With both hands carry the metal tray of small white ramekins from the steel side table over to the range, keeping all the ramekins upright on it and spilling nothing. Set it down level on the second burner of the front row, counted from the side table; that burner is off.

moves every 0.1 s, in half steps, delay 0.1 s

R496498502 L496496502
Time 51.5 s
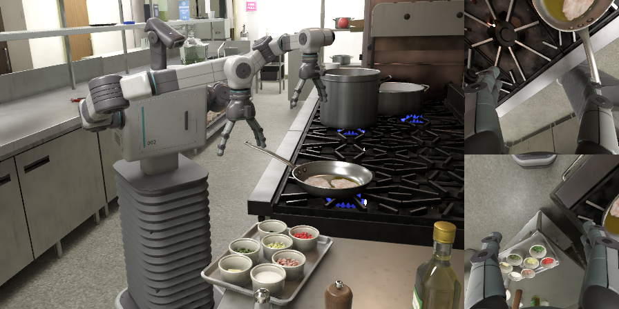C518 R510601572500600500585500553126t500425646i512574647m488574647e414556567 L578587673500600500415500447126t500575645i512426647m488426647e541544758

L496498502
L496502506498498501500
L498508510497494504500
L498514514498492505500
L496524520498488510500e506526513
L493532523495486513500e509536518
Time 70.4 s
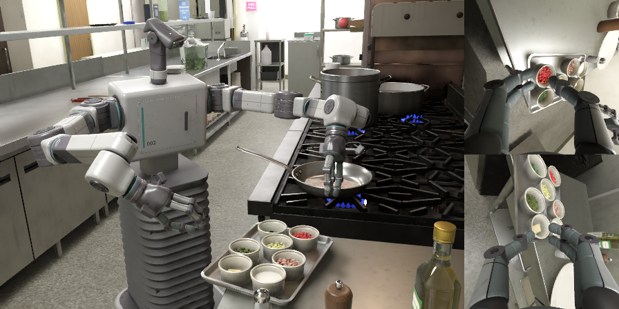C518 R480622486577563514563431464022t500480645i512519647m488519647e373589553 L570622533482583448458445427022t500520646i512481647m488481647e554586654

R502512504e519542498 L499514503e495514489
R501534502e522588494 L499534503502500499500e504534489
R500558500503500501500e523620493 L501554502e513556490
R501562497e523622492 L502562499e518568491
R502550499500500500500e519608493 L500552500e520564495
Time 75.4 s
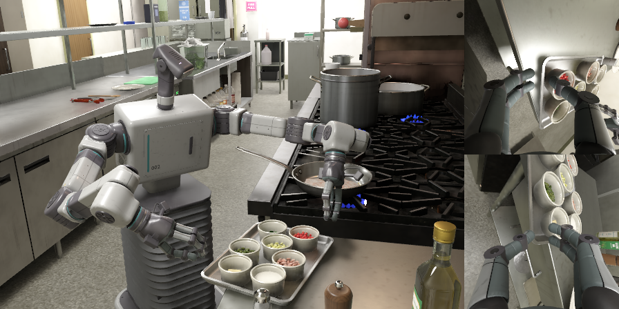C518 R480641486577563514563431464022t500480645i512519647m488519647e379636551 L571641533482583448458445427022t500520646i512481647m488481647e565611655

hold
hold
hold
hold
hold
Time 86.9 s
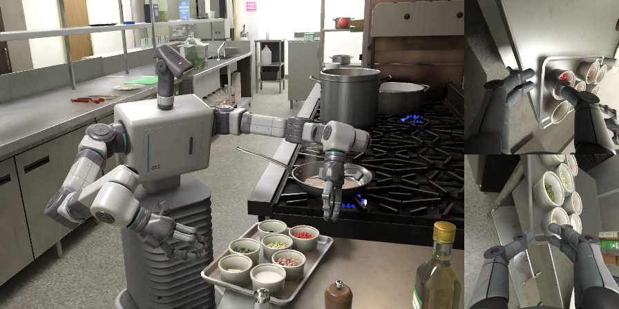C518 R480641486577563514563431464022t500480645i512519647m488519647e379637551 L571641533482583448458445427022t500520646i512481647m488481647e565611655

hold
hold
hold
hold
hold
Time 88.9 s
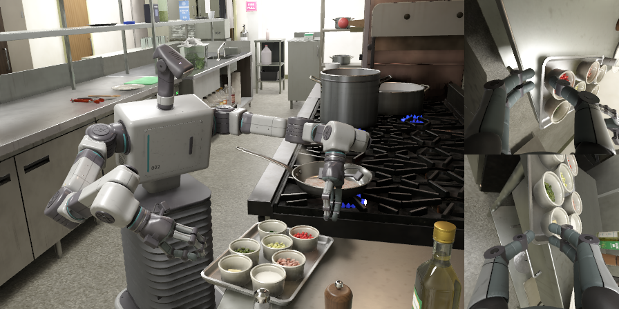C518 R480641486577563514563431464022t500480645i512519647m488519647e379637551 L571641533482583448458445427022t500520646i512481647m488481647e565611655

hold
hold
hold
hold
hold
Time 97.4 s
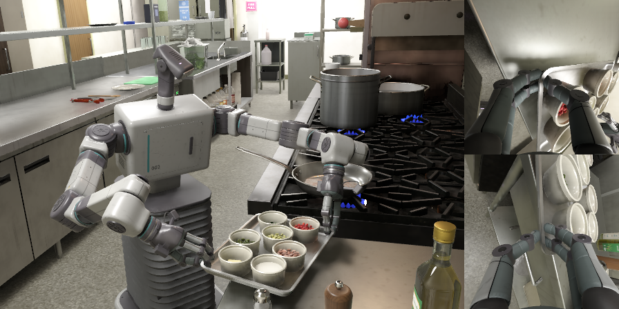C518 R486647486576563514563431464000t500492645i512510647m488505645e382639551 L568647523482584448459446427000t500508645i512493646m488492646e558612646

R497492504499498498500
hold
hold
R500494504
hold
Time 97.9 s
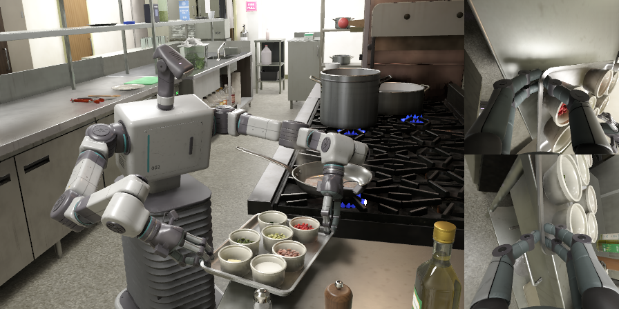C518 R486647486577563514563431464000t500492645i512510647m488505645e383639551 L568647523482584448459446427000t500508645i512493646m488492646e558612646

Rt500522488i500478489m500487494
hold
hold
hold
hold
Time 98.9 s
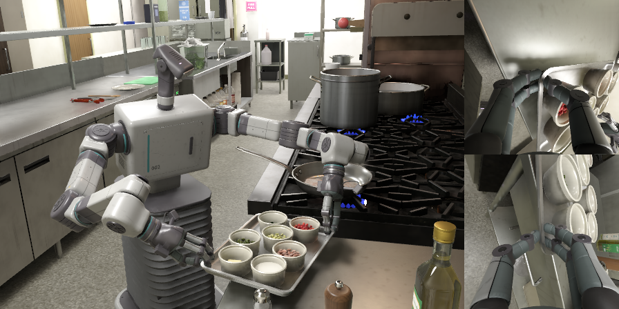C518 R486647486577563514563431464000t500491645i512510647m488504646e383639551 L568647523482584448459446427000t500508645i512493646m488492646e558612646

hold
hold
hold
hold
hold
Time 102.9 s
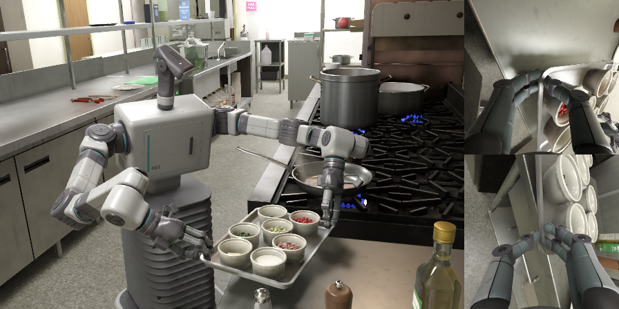C518 R486640486577563514563431464000t500491645i512510647m488504646e384636550 L568639523482584448459446427000t500507645i512493646m488492646e558608645

R503438514 L502436517
R509444522 L506446526
R514452533e509482496 L512452539498498501500
R519458544499498498500 L516460550
R524468559499496498500 L522468567498498501500
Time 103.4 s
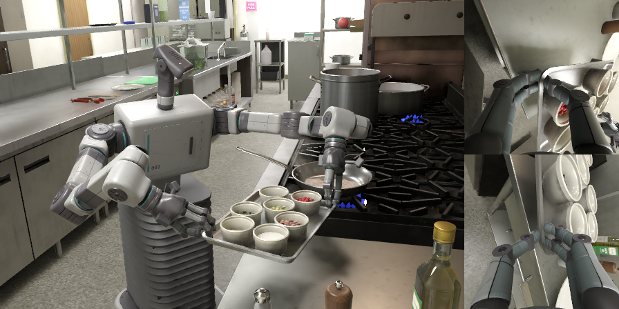C518 R488627492577563514563431464000t500491645i512510647m488505646e384632549 L570627530483583448459446427000t500508645i512492646m488492646e562603650

R530478572500494500500 L526476581498496501500
R538486582 L532484593500496500500
R541488589499496498500 L535490603500496500500
R544492594499494498500 L536492607498496501500
R541492593499494498500 L536492607498496501500
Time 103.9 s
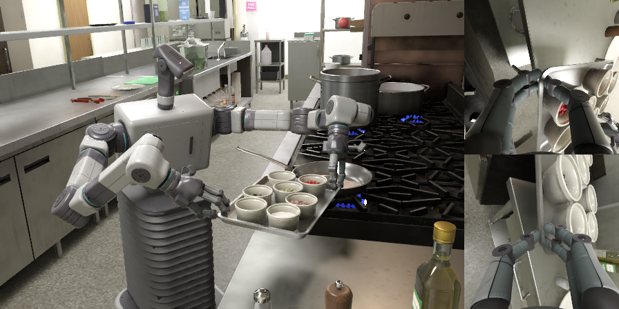C518 R498625512576563517564431467000t500491645i512510647m488505646e384636551 L579625553485583447462445425000t500508645i512492646m488492646e573606673

R541494593500494500500 L535492608500496500500
R540494592500494500500 L534494606500496500500
R541492589499494498500 L535492603498496501500
R540494592499494498500 L535494603499496503500
R541496593e527508505 L535492605501496502500
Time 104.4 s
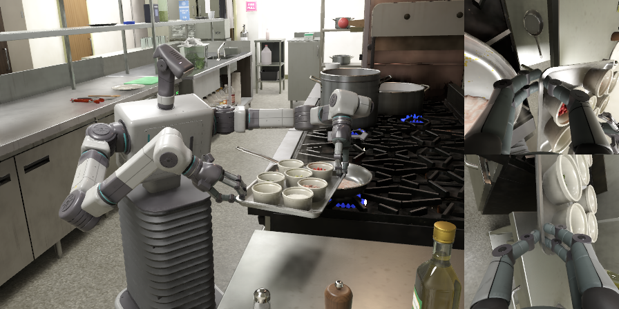C518 R510625536575563520566431470000t500491645i512510647m488504646e389640552 L588624580487583446465445424000t500508645i512492646m488492646e578608698

R541492593501494497500 L534492606500496500500
R540492592501494497500 L534492606500494500500
R539494590499494498500 L532492602
R539494590 L534494601500496500500
R540494592499496498500 L532492602498496501500
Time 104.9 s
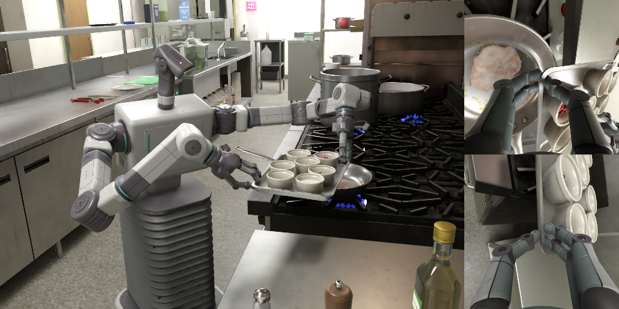C518 R521625560574563523567431472000t500491645i512510647m488504646e398642554 L598624607489583446468446422000t500508645i512493646m488492646e575609722

R540494592499494498500 L533492604498496501500
R539494590500494500500 L532492602500496500500
R539492590500494500500 L532494602500496500500
R539492590 L532492602500496500500
R539494590499496498500 L532492602500494500500
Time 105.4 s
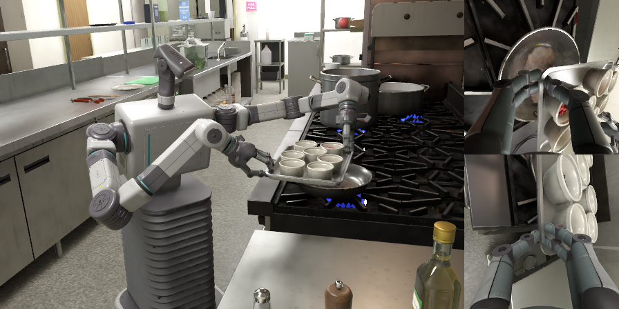C518 R534624586573563526569431475000t500491645i512510647m488504646e411642558 L609624636491583446471446421000t500507645i512492646m488492646e567606742

R540494592501494497500 L533492604e468496553
R539494590501494497500 L532492602498496501500
R541494593499494498500 L535492603498496501500
R540492592 L532494602500494500500
R540492592499496498500 L532492602
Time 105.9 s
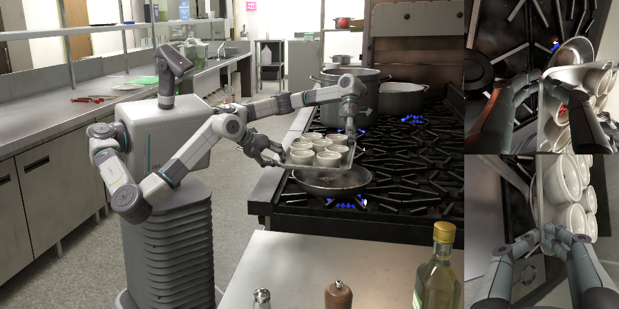C518 R544624607572563529569431478000t500491645i512510647m488504646e426641565 L617624660493583445475445420000t500507645i512492646m488492646e557604756

R540494592501494497500 L533492604500496500500
R539494590499494498500 L532492602500496500500
R543494593499494498500e559478540 L533492604500494500500
R542492591 L532492602499494498500
R540492592501496497500 L532492602e489504510
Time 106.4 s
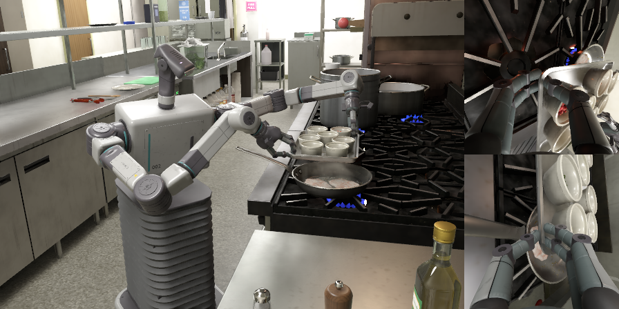C518 R556624630571563532570431481000t500491645i512510647m488504646e441637575 L627624687496583445478446419000t500507645i512492646m488492646e550602763

R539492594501494497500 L533492604500496500500e494504505
R540494592499494498500e551462546 L532492602498494501500e500502500
R537494586499496498500e543436528 L529494597e503498496
R532496576499496498500e536424518 L526498585500496500500e507500492
R528500562e529432519 L522500569
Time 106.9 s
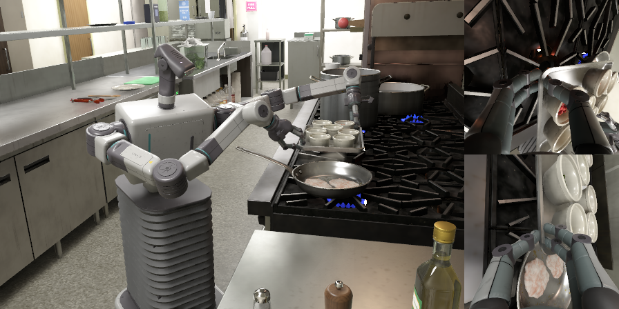C518 R568624655569563535571431484000t500491645i512510647m488504646e452625584 L636624714498583445481445418000t500507645i512493646m488492646e548602764

R524510549502496499500i500476487m500490495e526462525 L518508556500496500500
R519520540e521490530 L515518544
R516530528499498498500 L513530531
R514538520 L513538523
R510550511499498498500 L510548511
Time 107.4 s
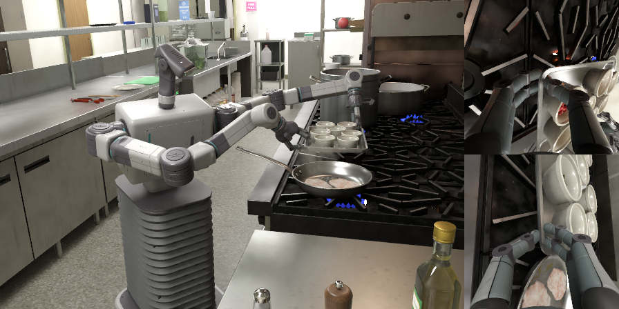C518 R574632663569563536571431485000t500491645i512510647m488504646e456622589 L641632723498583445483445418000t500507645i512492646m488492646e549603763

R508556503 L506554504499498498500
R503550496 L504548498
R500542496 L501540497
R498528496 L498528496
R498520496 L498518496
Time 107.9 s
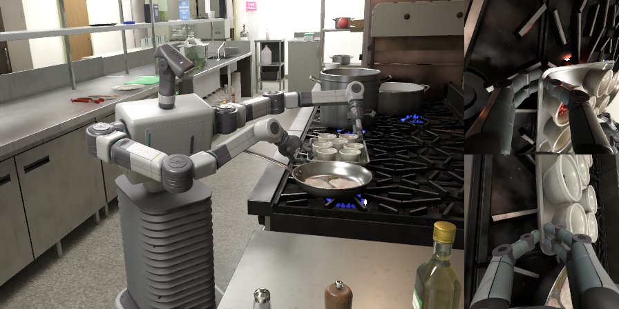C518 R576645663569563536571431485000t500491645i512510647m488504646e456628590 L643645723499583445483446418000t500507645i512492646m488492646e549605764

R498516496 L499514498
R498516496 L499514498
R497512499 L499510498
R497508499e504498503 L497506499
hold
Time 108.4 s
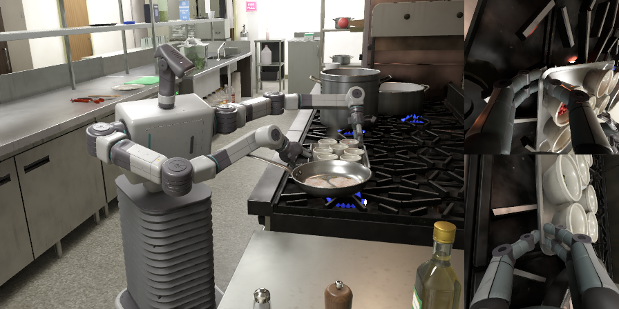C518 R576649662569563536571431485000t500492645i512510647m488505646e455630591 L643649722499583445483445418000t500508645i512493646m488492645e549606764

hold
hold
hold
hold
hold
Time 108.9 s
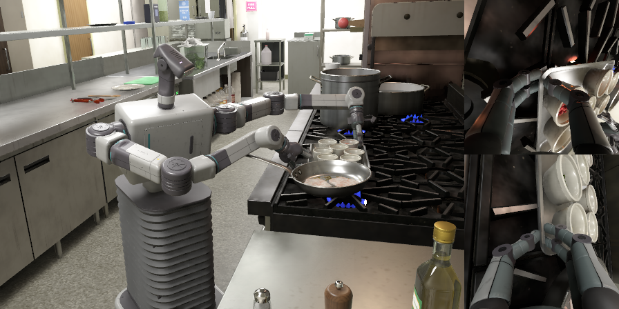C518 R576649662569563536571431485000t500492645i512510647m488505646e455630590 L643649722499583445483445418000t500508645i512493646m488492645e549606764

hold
hold
hold
hold
hold
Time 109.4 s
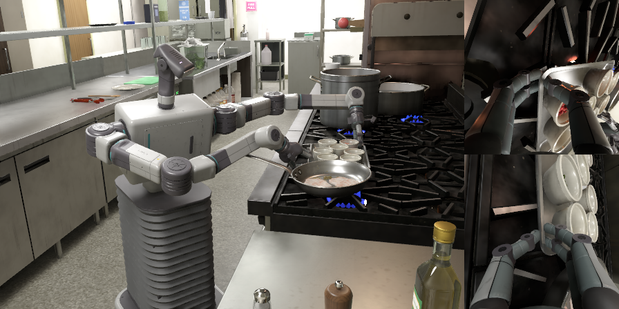C518 R576649662569563536571431485000t500492645i512510647m488505646e455630590 L643649722499583445483445418000t500508645i512493646m488492645e549606764

hold
hold
hold
hold
hold
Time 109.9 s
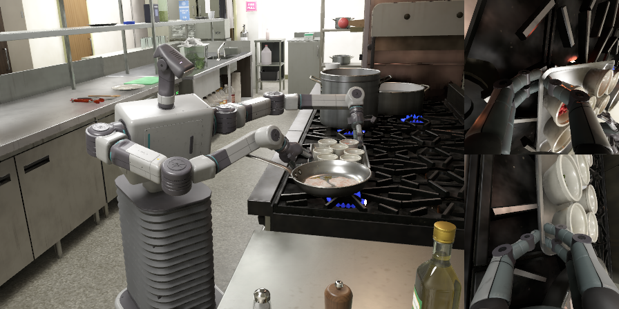C518 R576649662569563536571431485000t500492645i512510647m488505646e455630590 L643649722499583445483445418000t500508645i512493646m488492645e549606764

hold
hold
hold
hold
hold
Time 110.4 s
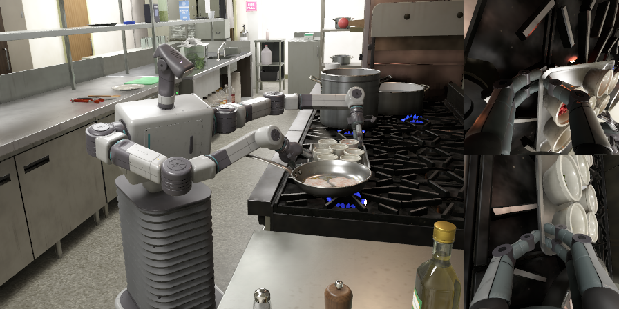C518 R576649662569563536571431485000t500492645i512510647m488505646e455630590 L643649722499583445483445418000t500508645i512493646m488492645e549606764

hold
hold
hold
hold
hold
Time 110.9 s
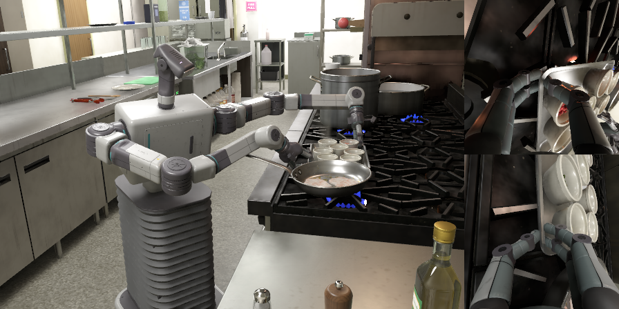C518 R576649662569563536571431485000t500492645i512510647m488505646e455630590 L643649722499583445483445418000t500508645i512493646m488492645e549606764

hold
hold
hold
hold
hold
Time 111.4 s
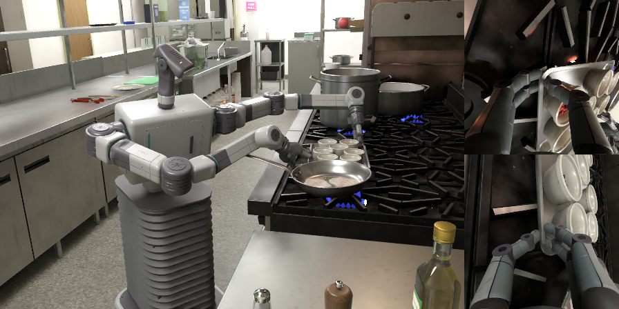C518 R576649662569563536571431485000t500492645i512510647m488505646e455630590 L643649722499583445483445418000t500508645i512493646m488492645e549606764

hold
hold
Ri500475486m500490496
hold
hold
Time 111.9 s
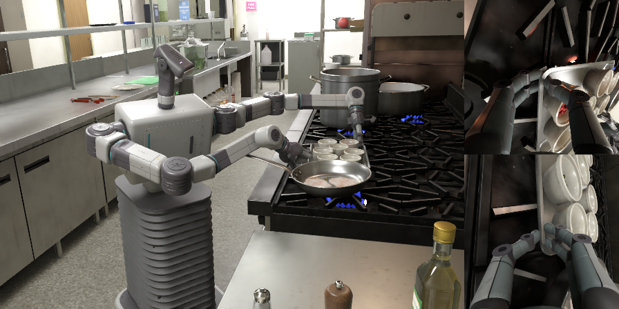C518 R576649662569563536571431485000t500492645i512510647m488505646e455630590 L643649722499583445483445418000t500508645i512493646m488492645e549606764

hold
hold
hold
hold
Li500515493
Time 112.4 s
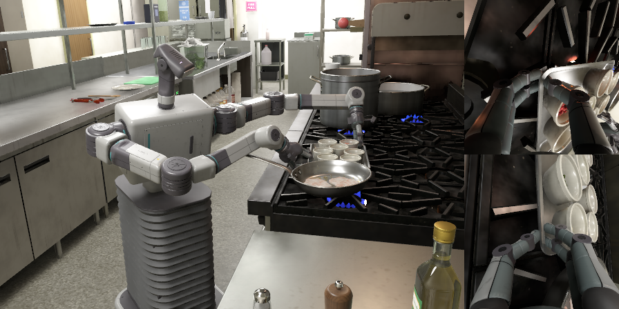C518 R576649662569563536571431485000t500492645i512510647m488505646e455630590 L643649722499583445483445418000t500508645i512493646m488492645e549606764

hold
hold
hold
hold
hold
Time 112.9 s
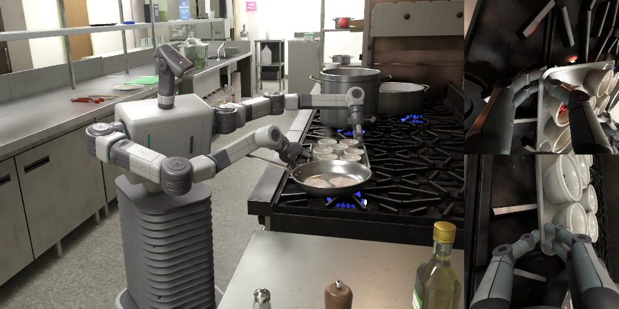C518 R576649662569563536571431485000t500492645i512510647m488505646e455630590 L643649722499583445483445418000t500508645i512493646m488492645e549606764

hold
hold
hold
hold
hold
